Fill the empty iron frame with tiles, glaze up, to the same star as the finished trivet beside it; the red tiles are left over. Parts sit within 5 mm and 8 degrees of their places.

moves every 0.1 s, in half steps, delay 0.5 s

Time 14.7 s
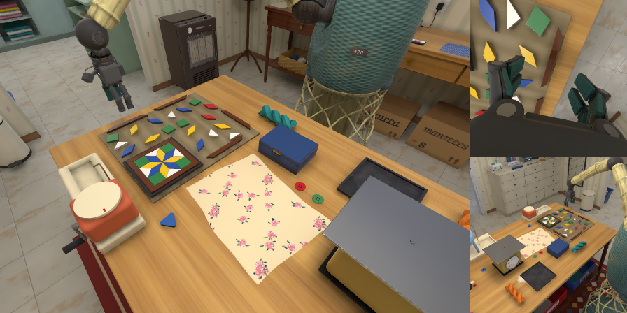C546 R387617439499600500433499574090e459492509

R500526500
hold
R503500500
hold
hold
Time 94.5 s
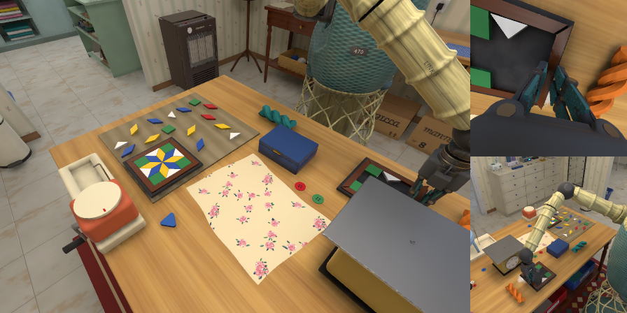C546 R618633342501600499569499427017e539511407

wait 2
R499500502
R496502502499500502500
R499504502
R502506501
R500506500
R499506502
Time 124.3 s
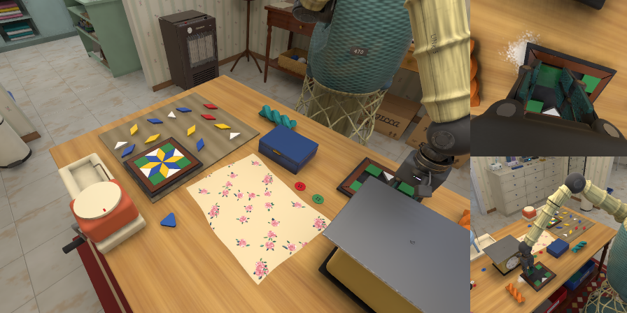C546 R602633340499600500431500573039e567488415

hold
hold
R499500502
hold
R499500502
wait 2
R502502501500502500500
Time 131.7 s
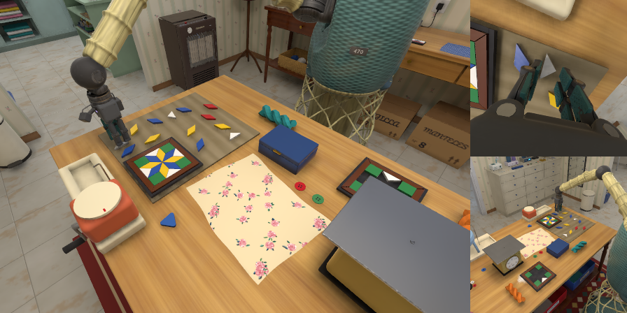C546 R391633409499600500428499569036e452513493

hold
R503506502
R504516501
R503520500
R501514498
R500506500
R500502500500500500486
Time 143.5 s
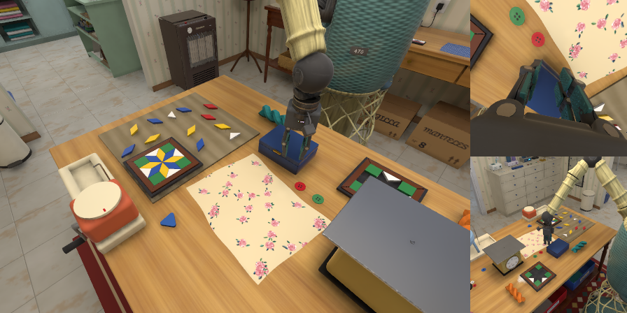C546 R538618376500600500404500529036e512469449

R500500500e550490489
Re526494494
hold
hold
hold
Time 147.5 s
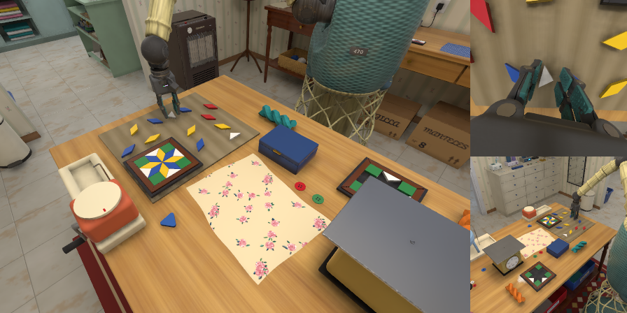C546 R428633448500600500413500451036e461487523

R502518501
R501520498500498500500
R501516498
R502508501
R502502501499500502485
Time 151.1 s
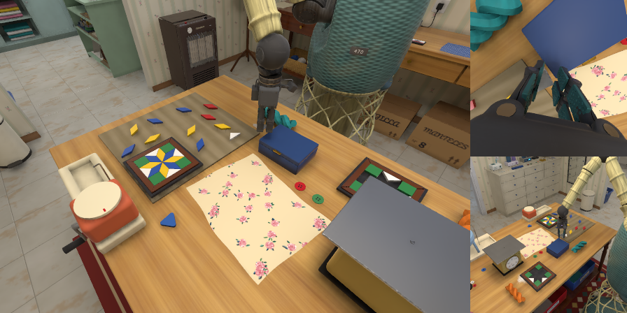C546 R521618404499600500494500400026e489469475

R598502453500470497500
R598506453498470499500e544524436
R597508451498470499500e547528435
R596516453498470499500e551532433
R597528454498470499500e555540431
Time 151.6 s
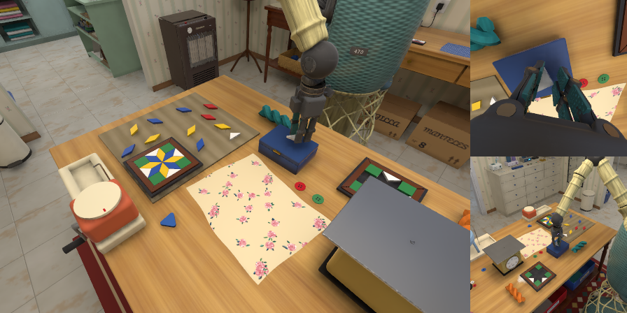C546 R548619391500600500523500403026e501471456

R589540458498472499500
R580548461498476499500
R559544469498482499500
R542534479498488499500
R525522489498492499500
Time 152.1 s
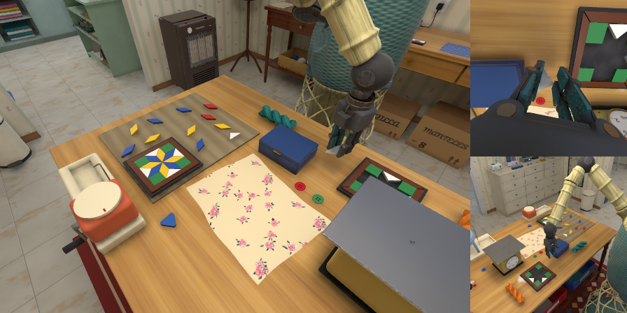C546 R575621378500600500550500414026e514478438

R512512494500496500500
R504506498500498500500
hold
R500500500
hold
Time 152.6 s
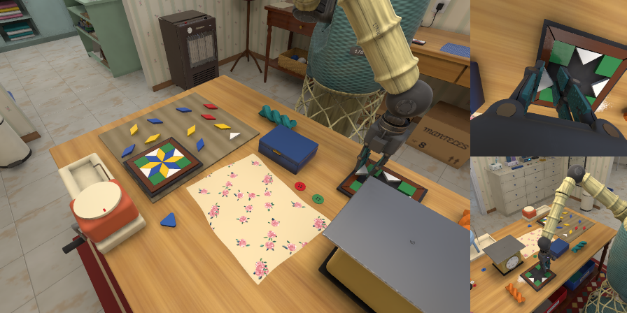C546 R595632369501600500567499426026e528489422

hold
R500502500
R500504500
R500506500499498502500
R500508500
R499508502500500500500
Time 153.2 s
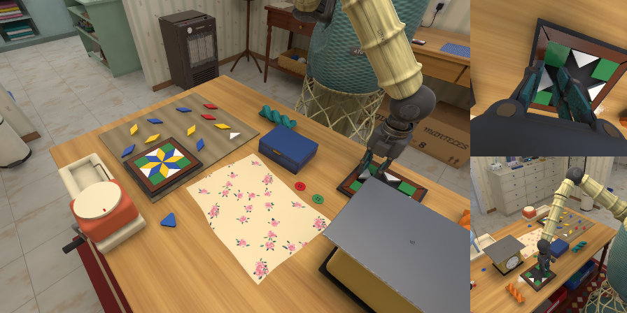C546 R597634368501600499568499427026e529491420

R496506505
hold
hold
R500500500
hold
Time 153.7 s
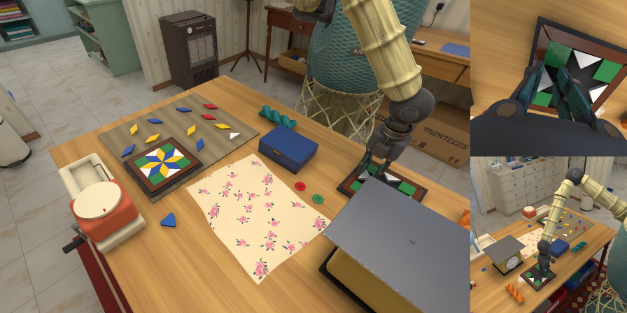C546 R597635368500600499569499428026e530491420

hold
hold
R502500501500500500510
R500500500500500500507
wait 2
R502492501
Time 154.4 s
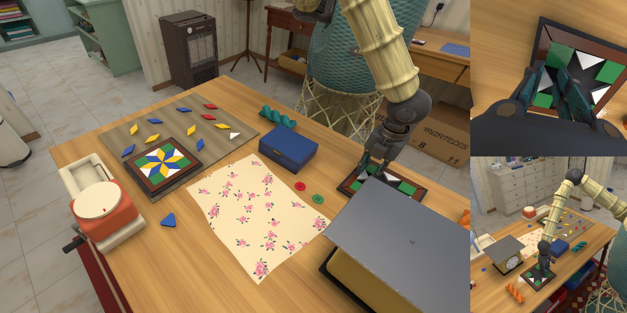C546 R596636369500600499569499428026e530491420

R502482501e491494506
R494472505500500500503e482488514
R482466512e475480524
R465462521
R448460531
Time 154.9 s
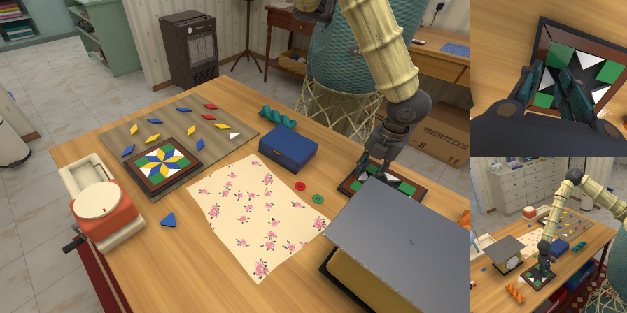C546 R596636369500600499569499428033e530491420

R435462539
R423464545
R418470549e428476566
R414478551e426484568
R412486550e432486567
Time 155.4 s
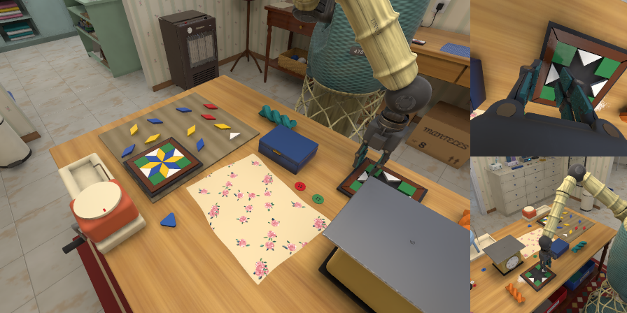C546 R592628371500600499569499428036e524487425

R412492550e435490566
R412496550e435494569
R411498552e437498570
R409500550e438502572
R410500549e441504575
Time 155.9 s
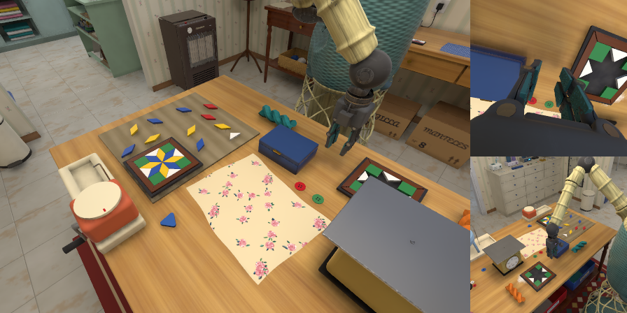C546 R571620384501600499569499428036e506478443

R410500546502502501500e443508579
R408496545e445510583
R407496544e446512585
R408498542e449516584
R407506539e454522580
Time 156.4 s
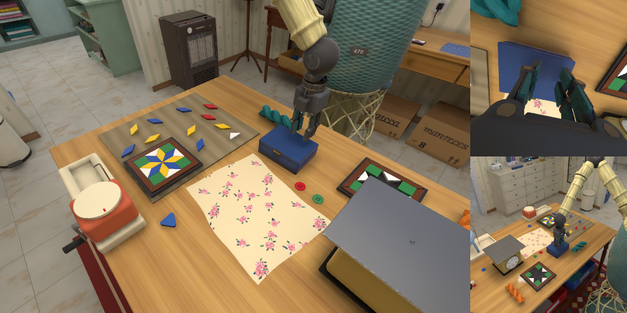C546 R546618398501600499569499428036e488477463

R405518535e458528571
R413530528e463530555
R424540524e469532537
R438544517
R456544513
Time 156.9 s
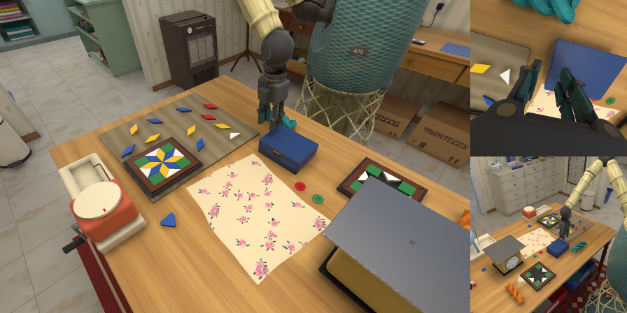C546 R520618411501600499568499427036e471481488

R473536507
R485524504
R493510503
R499504502
hold
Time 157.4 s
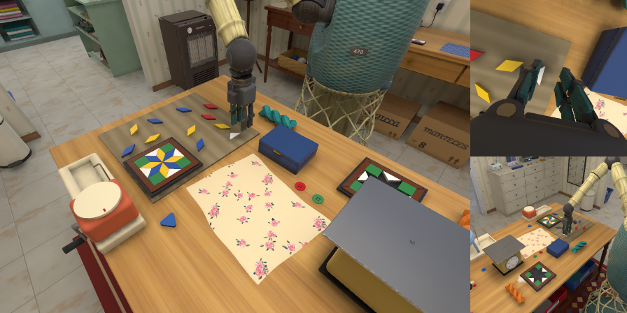C546 R498627419501600500568499427036e461490502

hold
hold
R500508500
R500518500
R500522500
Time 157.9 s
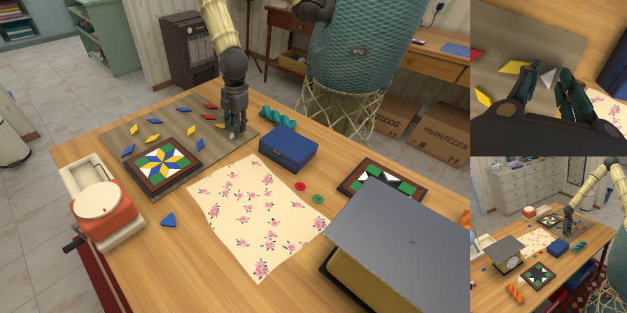C546 R494633420500600500568500427036e460493501

R500516500e496510492
R502508501e497508498
Re498502499
R500500500
hold
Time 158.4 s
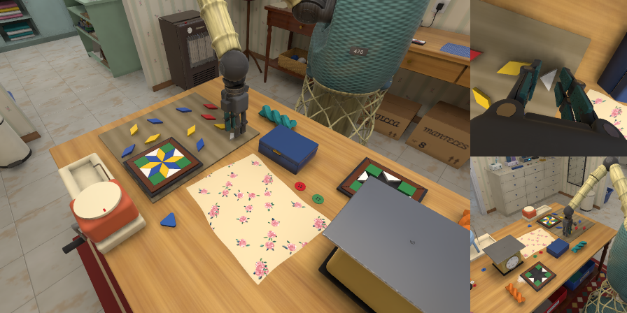C546 R494635420500600500568500427036e460493500

hold
R502500501499500502485
hold
R501498498500500500500
hold
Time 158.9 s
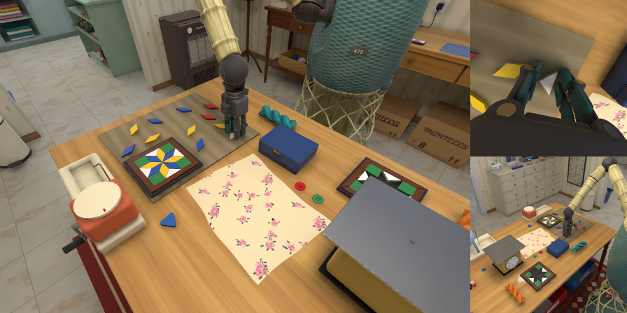C546 R493637421500600500568500427036e459495498

R500498500
R502488501500500500494
R503476500
R512460494500506500500e507482515
R524448488500512500500e514474508
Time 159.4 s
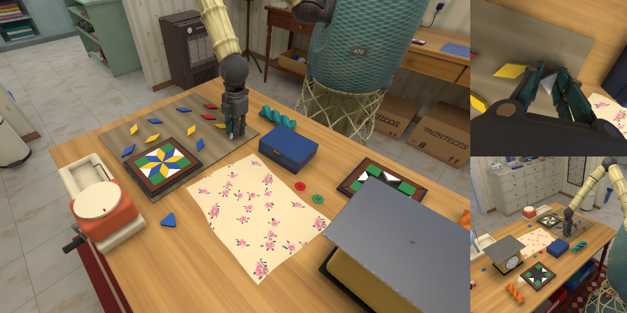C546 R494637421500600499568500427026e459494498

R541442478502518501500e524466490
R556440467502526501500e534458473
R572450458500532500500
R581462453498534499500
R586480449500534500500
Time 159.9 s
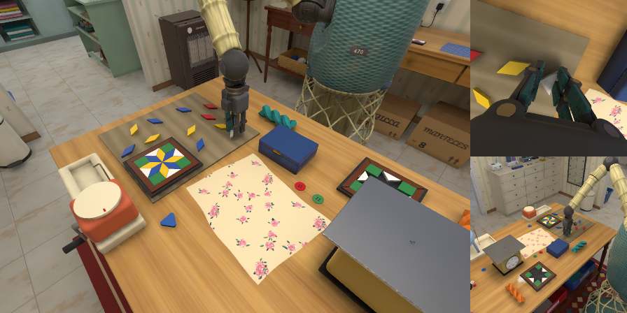C546 R494632420500600499567499426026e460492501

R587492444501534498500e559474412
R587502442500536497500e560484410
R584506442498536499500e564484411
R585506440498536499500
R584504438498536499500
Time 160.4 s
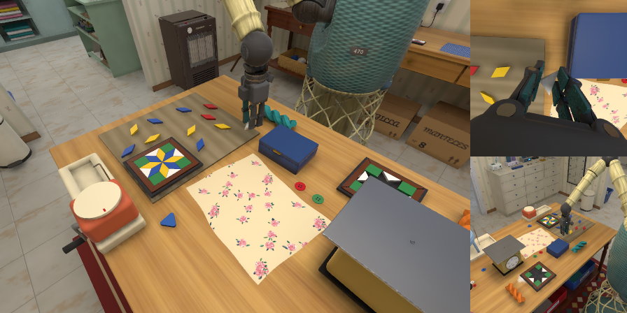C546 R511618410499600499546500411026e471480491

R583502437498534499500
R580500437498534499500e575496431
R581500435498536499500e575500433
R581500435498536499500e577502437
R581500435500534500500e578504440
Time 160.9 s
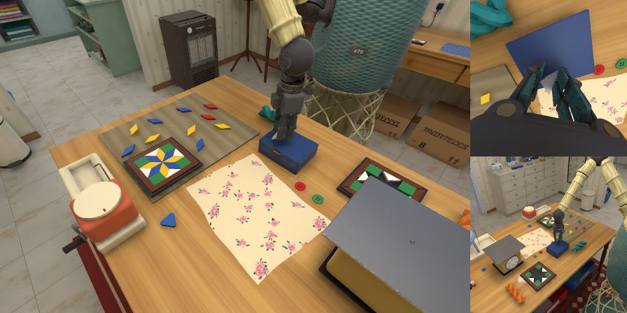C546 R532618396499600500517500401026e490474465

R581502435500534500500e579508441
R581506435498536499500e580512444
R578512436498536499500e580516447
R577520437497534500500e581524445
R574528438497534500500e579530446
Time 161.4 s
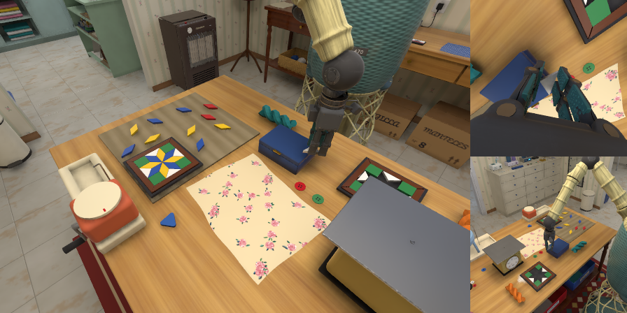C546 R557619377500600499479499402026e512472445

R567538445498532499500e575536448
R558546451498528499500e568540453
R544540463498522499500e551536463
R532530473500516500500
R519520484500510500500
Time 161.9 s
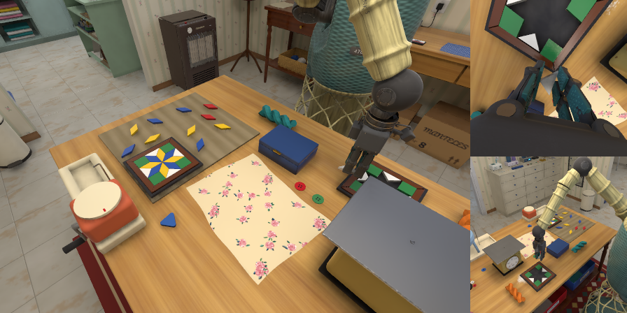C546 R580621359500600500448499415026e535477429

R509512491497504500500
R504504495
R500500500500500500500
hold
hold
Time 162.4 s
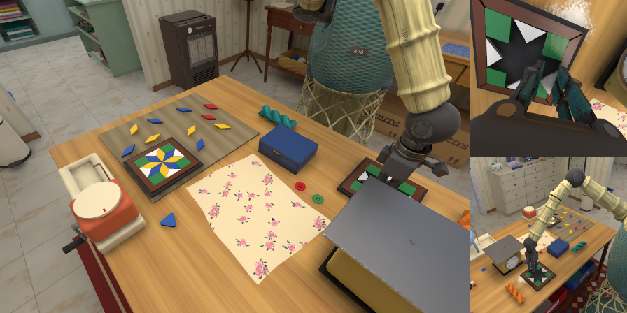C546 R595632347500600500429500430026e551487417

hold
R500504500
R500506500
R500508500
R500508500
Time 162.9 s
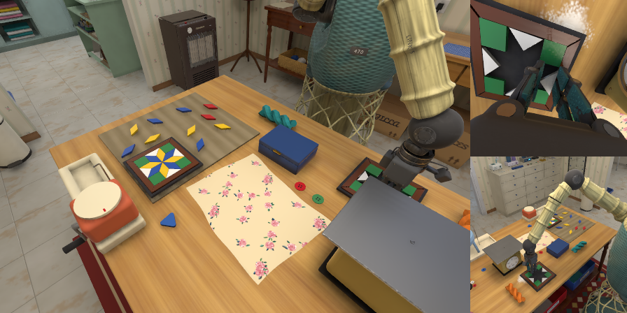C546 R596634345500600499427499431026e553488416

R498508499
R495506496
hold
hold
hold
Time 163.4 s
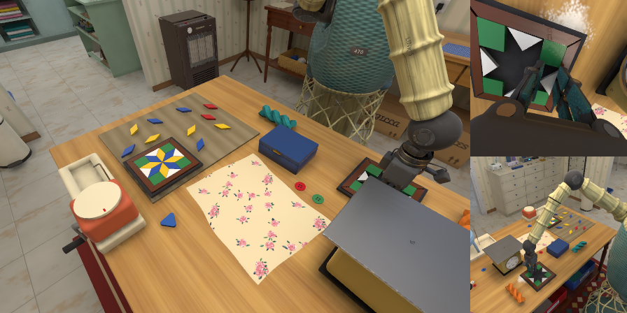C546 R596635345500600499427499431026e553489415

R498500499500500500510
R498500499500500500507
hold
hold
R502492501
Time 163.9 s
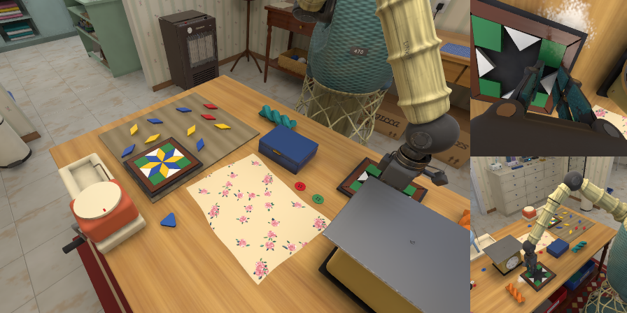C546 R595636345500600499427500431026e553490415

R502482501
R494472505500500500503
R482464514
R464460526500502500500
R449460537500504500500
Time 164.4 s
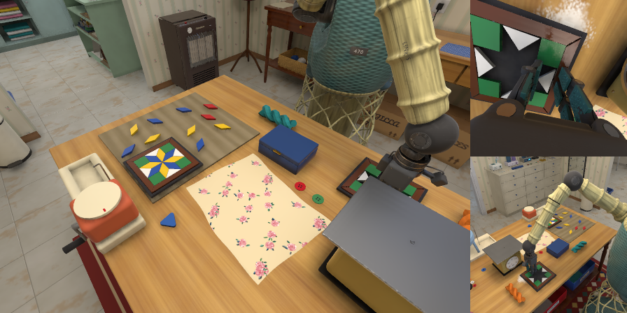C546 R595636345500600499427500432033e553490414

R434462546500504500500
R423464553500504500500e439458550
R416470555502504501500
R412478557502504501500
R410486556503504500500
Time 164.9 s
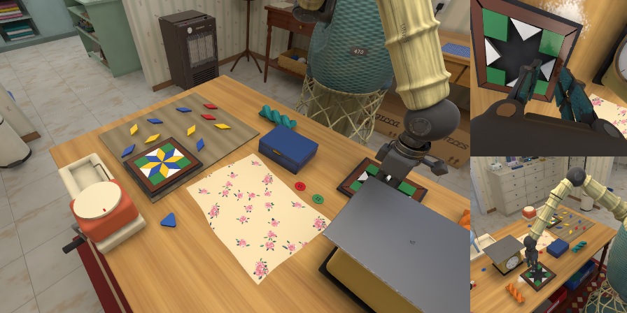C546 R591628348500600499427499432036e549483420

R410492553500504500500
R405498553500506500500
R406498551502506501500e439488547
R408500549502504501500
R404500547502504501500
